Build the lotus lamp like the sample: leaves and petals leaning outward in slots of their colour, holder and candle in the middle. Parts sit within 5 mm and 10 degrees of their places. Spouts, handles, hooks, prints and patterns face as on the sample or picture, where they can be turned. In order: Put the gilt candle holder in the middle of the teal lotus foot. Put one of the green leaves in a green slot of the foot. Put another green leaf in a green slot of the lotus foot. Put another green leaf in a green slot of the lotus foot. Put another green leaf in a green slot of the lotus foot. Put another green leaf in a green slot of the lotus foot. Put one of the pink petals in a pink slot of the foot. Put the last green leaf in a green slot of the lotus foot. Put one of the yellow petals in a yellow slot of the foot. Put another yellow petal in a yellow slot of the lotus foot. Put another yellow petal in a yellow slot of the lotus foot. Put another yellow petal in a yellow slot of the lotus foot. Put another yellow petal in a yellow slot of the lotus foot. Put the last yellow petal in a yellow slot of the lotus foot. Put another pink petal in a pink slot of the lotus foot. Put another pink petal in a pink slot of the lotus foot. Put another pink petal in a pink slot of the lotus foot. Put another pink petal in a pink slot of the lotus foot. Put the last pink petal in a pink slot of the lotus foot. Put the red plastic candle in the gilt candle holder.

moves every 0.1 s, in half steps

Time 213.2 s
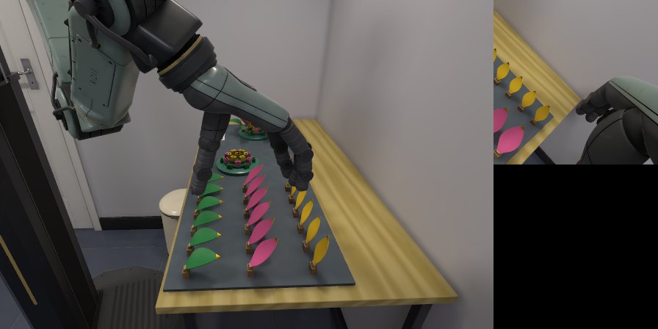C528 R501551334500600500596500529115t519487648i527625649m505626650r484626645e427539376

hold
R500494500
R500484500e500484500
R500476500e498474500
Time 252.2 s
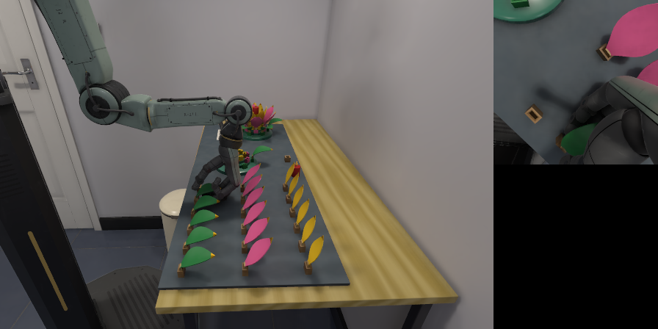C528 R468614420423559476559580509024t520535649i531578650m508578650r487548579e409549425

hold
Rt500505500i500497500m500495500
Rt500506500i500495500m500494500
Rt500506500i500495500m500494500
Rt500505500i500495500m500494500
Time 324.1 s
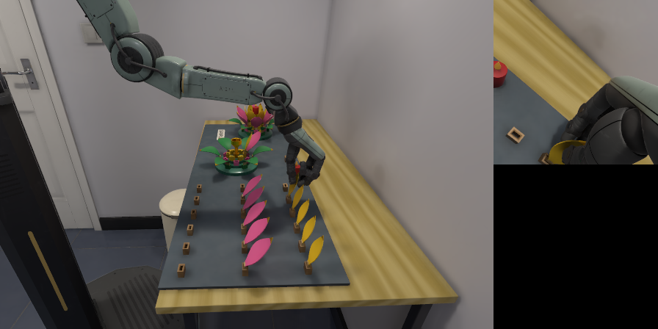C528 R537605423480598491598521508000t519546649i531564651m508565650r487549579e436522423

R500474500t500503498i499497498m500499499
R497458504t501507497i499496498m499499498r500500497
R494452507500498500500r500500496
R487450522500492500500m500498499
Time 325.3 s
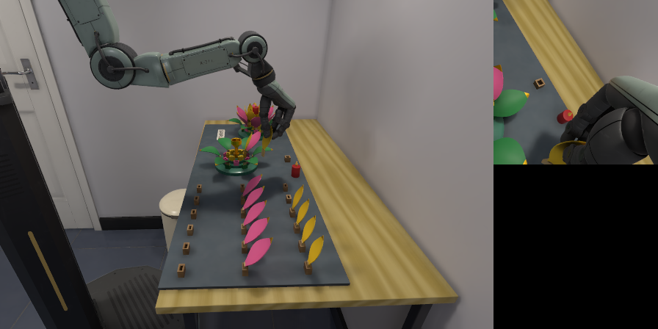C528 R517580454484598486586521546000t519548648i531563650m508565649r487550570e419527429

R446472587503468505500
R446472587501468504500r500501499
R449476590502466502500
R455484591504466501500
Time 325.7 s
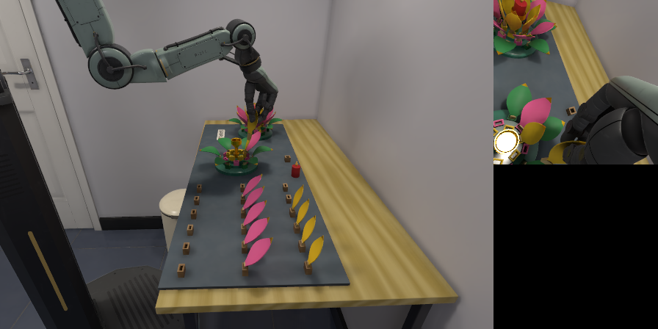C528 R505573473486597482572522566000t519548648i531563650m508565649r487551568e415528432

R465496591504464499500
R472516580503464496500
R476538558501468496500
R480554537501474496500
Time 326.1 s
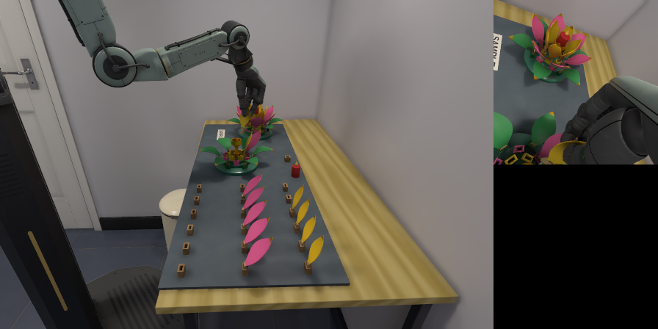C528 R499576490494598480553520582000t519548648i531563650m508565649r487551568e415528435

R482562517498482498500
R485560503498488498500
R492546498500492498500
R496528499
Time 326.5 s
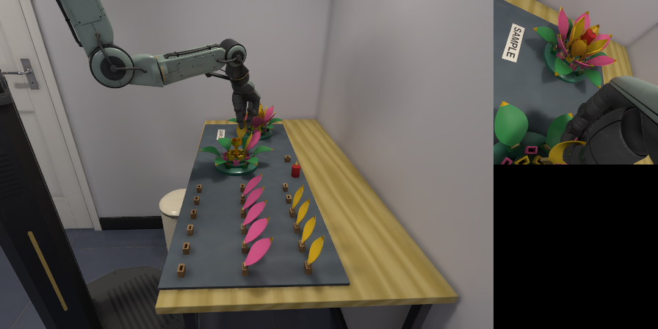C528 R496589492497598478544521587000t519548648i531563650m508565649r487551568e413528434

R500512500t500504499i499497499m500498499
Rr500500501
Rr500499502
hold
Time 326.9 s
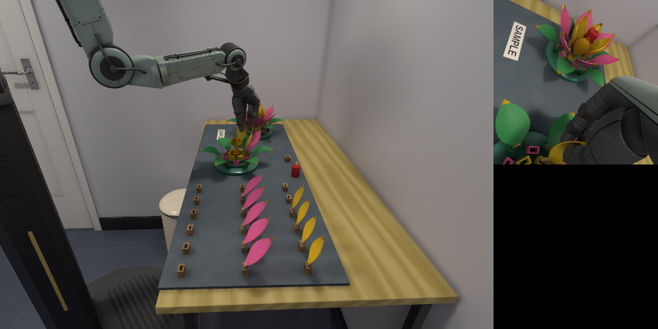C528 R496590492498598479544520588000t519547648i531563650m508565649r487551569e413528434

R500500500498502498500
R500502500499506496500
R500506500499510496500
R500508500497508495500
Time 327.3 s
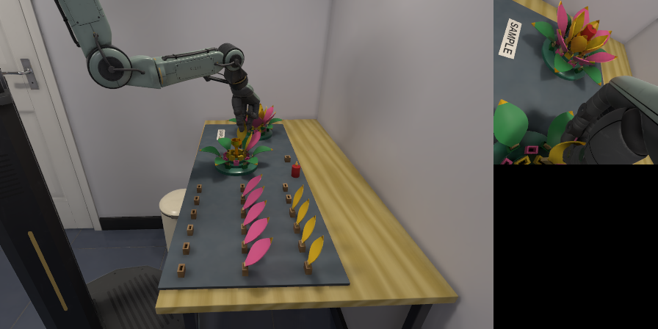C528 R496591492499598478548520585000t519547648i531563650m508565649r487550570e412528434

R500508500496506497500
R500512500
R500514500
R500516500
